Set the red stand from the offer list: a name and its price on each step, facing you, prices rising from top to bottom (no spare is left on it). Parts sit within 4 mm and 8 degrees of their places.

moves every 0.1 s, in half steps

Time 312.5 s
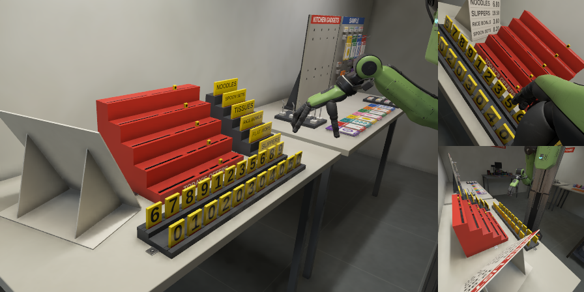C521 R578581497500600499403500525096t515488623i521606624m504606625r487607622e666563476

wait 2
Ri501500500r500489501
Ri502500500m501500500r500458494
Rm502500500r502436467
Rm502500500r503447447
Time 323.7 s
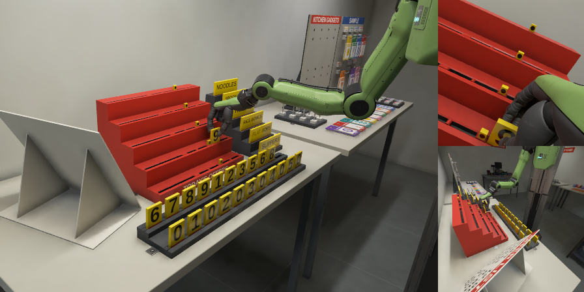C521 R507600539474596493425484564018t515531625i524564626m507564626r490541564e610560510

hold
R500488500
R500470500i500499500r500500501
R510462496501500501500
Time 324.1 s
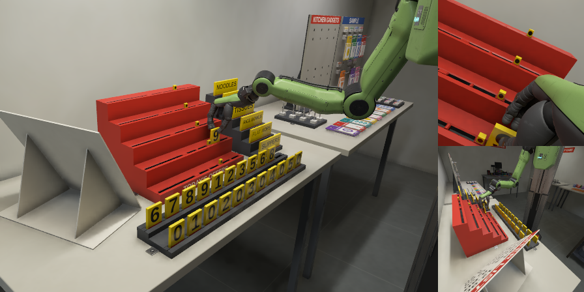C521 R507596539474596494425484564018t515531625i524564626m507564626r490540566e610560510

R530464490
R556482482501500499500
R580502475500500497500
R593520470497500494500
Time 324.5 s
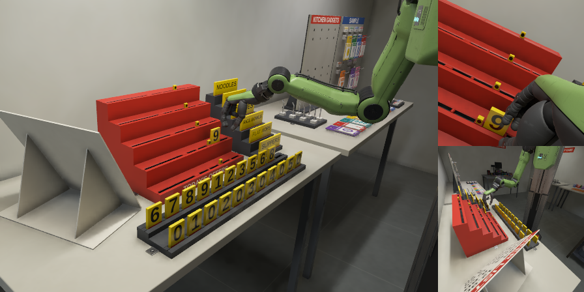C521 R520594535475597494425484564018t515531625i524563626m507564626r490541566e621562510

R594530469496502496500
R593532470496500496500
R590532470494500494500
R577528475494500494500
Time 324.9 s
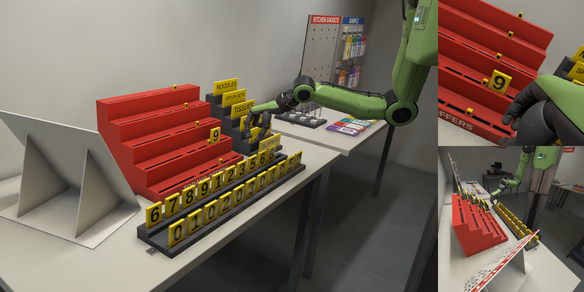C521 R540600529478597491425489565018t515531625i524563626m507564626r490541566e641563509

R558522481496500496500
R535514487
R515506493
hold
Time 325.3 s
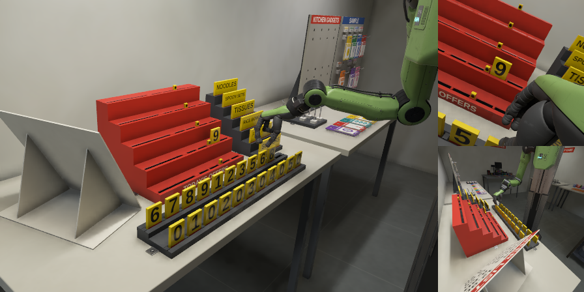C521 R546602527479597490424491565018t515531625i524563626m507564626r490541566e649562508

hold
R499512499500500497500
R499524499499500496500
R497536500
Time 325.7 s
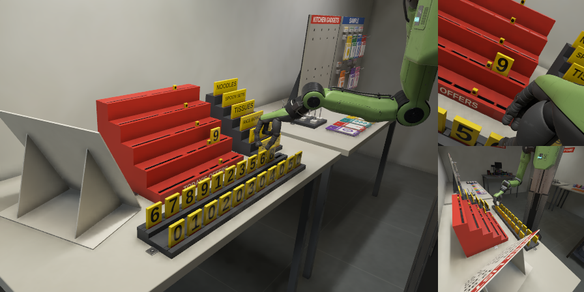C521 R546606526481598489424493565018t515531625i524563626m507564626r490541566e648562507

R499540501499500499500t500505500i500494500m500495500
R500536500i500493500m500494500
R501528499500498500500t500505500i500493500m500494500
R501516499t500505499i500493499m500494499
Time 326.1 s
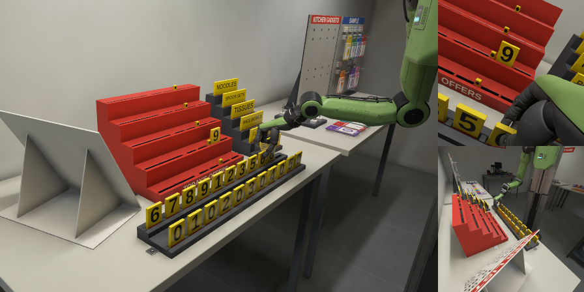C521 R546613526482598488424493564007t515535625i524557626m507558626r490541566e647563506

Rt500505499i500493499m500494499
Rt500500499i500498499m500494499
R500498500t500506499i499497499m499498499
R499484501500502500500t501512496i498495498m499497498r500500497
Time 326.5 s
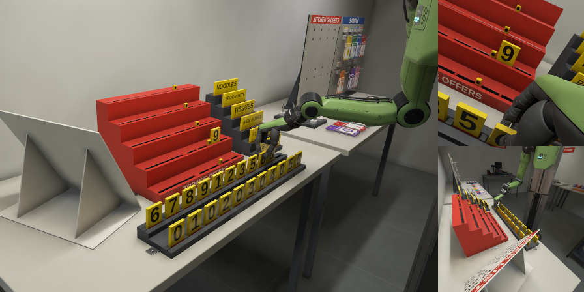C521 R546613526482598488424493564005t515535625i524554626m506555626r490541566e647563506

R496468501t502518494i498493497m499496497
R483458506501502501500m500494497r500500497
R466456512503504500500t502515495i498491497m500493497r500500497
R442452516
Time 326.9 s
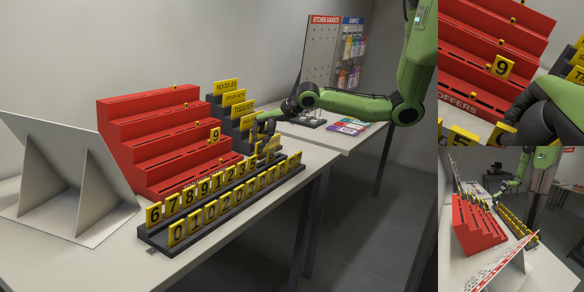C521 R541604528481598490425493566003t515537624i524555626m507556626r490541562e644563508

R424448515r500500497
R417444514
R415444515501502501500r500501497
R417444517
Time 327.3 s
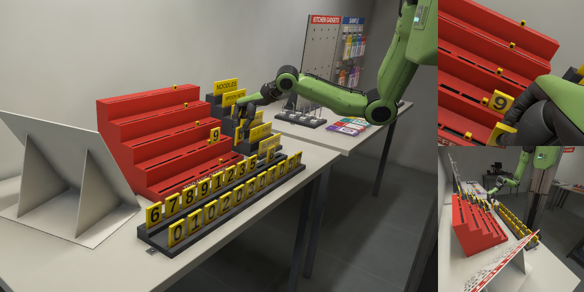C521 R524592531481598491426492567003t515537624i524554626m507555626r490541559e626563509

R417442517
R415442515500500500500r500501498
R415446515
R414448517
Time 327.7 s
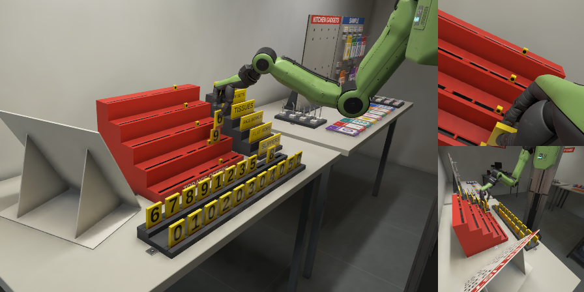C521 R506581535481598490426492567003t515537624i524554626m507555626r490542557e605559510

R411450520500500500500
R411452520499498501500
R413456521
R415460524
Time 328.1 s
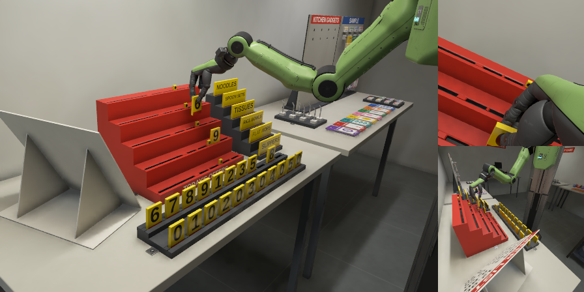C521 R487571539481598489425493566003t515537624i524554626m507555626r490542556e586549512

R423464525501498501500
R440474525
R459484522503498503500
R479492513
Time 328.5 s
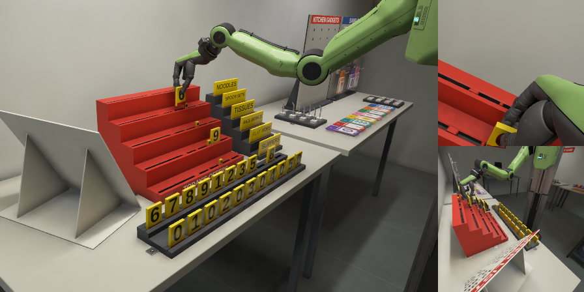C521 R475566543480597490424491565003t515537624i524554626m507555626r490542556e574538513

hold
hold
hold
R501502501497504500500
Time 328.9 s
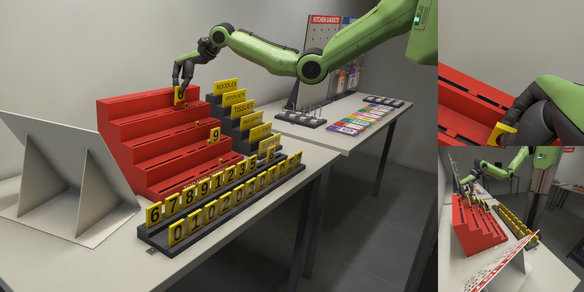C521 R475566544480597490424491565003t515537624i524554626m507555626r490542556e573537514

R500504503494508500500
R500510503494508500500
R500516503496504499500
R501518501
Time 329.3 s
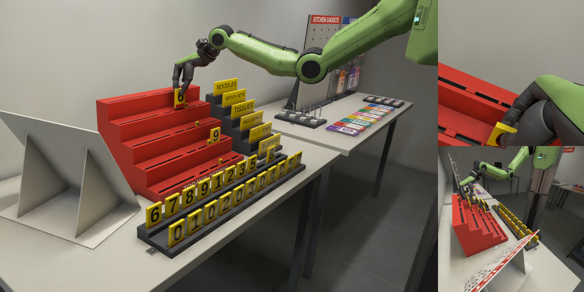C521 R475568544480597487427494568003t515537624i524554626m507555626r490542556e573537514

R500514500
R501514499
R500512500
R500514500
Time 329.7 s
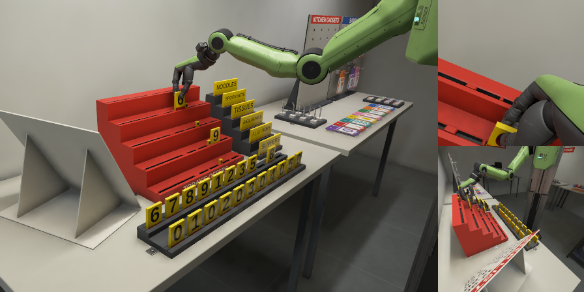C521 R475571544480597487427494568003t515537624i524554626m507555626r490542556e573537514

R500518500
R500514500
hold
hold
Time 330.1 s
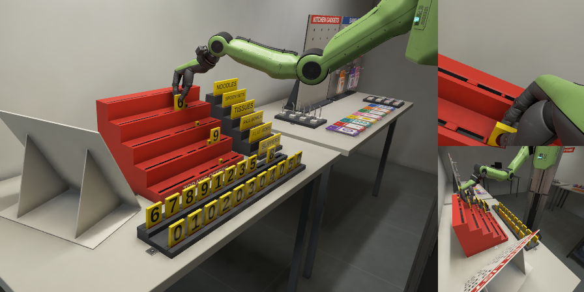C521 R475574544480597487427494568003t515537624i524554626m507555626r490542556e573538514

Rt502511496i499494497m499494497r500501499
Rt501504499i500498499m500498499r500501500
Rt500499500i500501500m500501500r500499500
Rt500498500i500502500m500502500r500499501
Rt500497500i500503500m500504500
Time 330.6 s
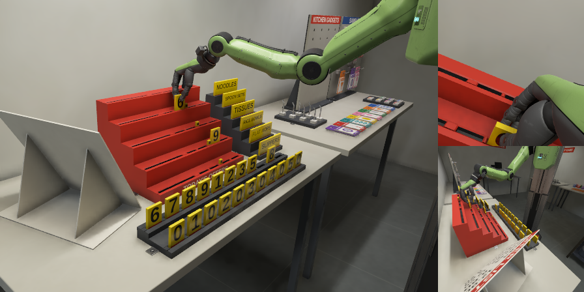C521 R475574544480597487427494568006t515535624i524556626m507557626r490542556e573538514

Rt500496500i500504500m500504500
R500498500t500494500i499508500m500506500r500499504
Rt500497500r500499505
Ri500504500r500498506
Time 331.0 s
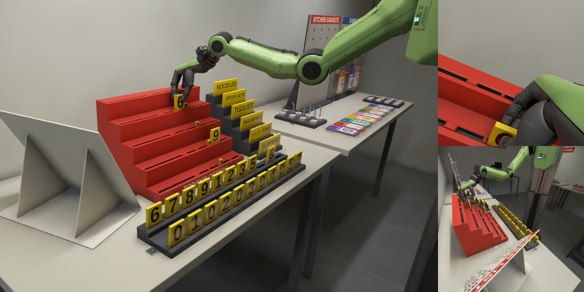C521 R475573544480597487427494568017t515530624i523562626m507562625r490541560e573538514

Rr500499505
Rr500499504
Rm499502500
R500496500
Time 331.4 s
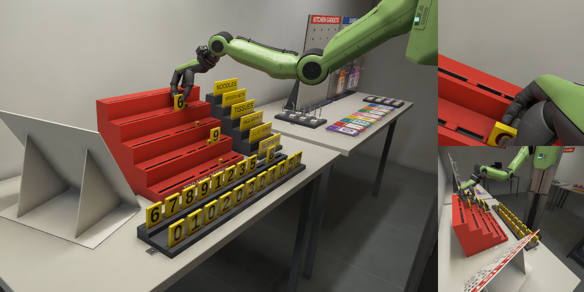C521 R475573544480597487427494568018t515530624i524564626m506562625r490540565e573538514

R500482500
R500468503m500502500
R510462518504500496500m501500500r500500501
R525468538508500491500
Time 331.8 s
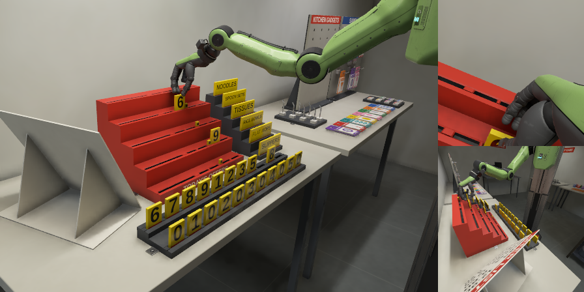C521 R476568546481597488427494568019t515530624i524564626m506564625r490540566e573537515

R536478560514500488500
R546486576517500486500
R551492586518500484500
R554494588518500484500
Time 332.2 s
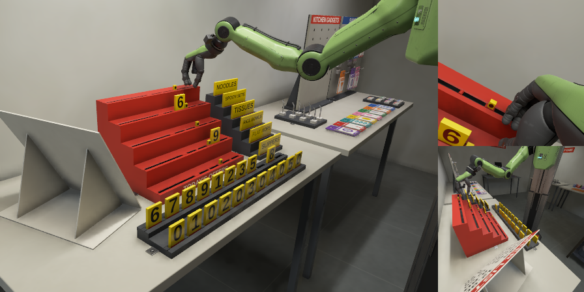C521 R485564561490600499426493567019t515530624i524564626m507564625r490540566e576536522

R555494587520498486500
R555494587520498486500
R556494588520500486500
R556494588518500484500
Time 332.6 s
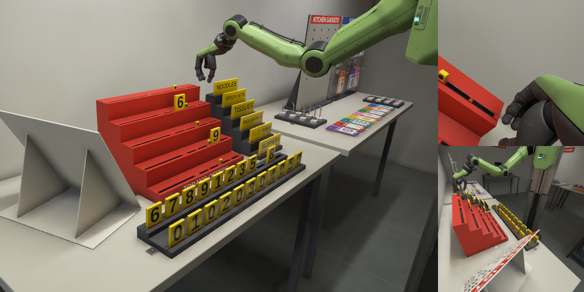C521 R497563580501599513425492566019t515530624i524564626m507564625r490540566e582534531

R558494587518498484500
R556492585520498486500
R556492583518498487500
R552494576515500487500
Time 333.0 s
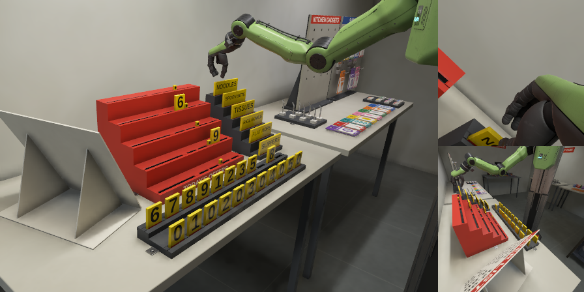C521 R507562597510596525423491564019t515530624i524564626m507564625r490540566e587532539

R543494559513500490500
R532494542510500493500
R517498522
hold
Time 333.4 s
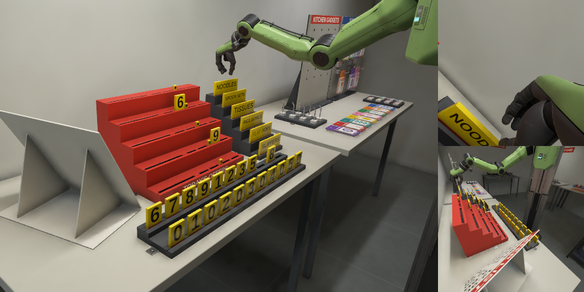C521 R516561609516593532423491563019t515530624i524564626m507564625r490540566e590530543

hold
hold
R500510500
R500524500497500500500
